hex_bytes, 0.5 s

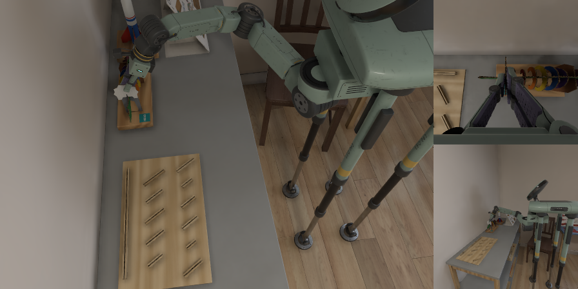R -321 876 810, -51 86 -7, -13 1 99, 3. Base. Camera 1065, -2 84 55, 100 2 0

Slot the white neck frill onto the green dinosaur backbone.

7AD7FF891800800800FFE800800800
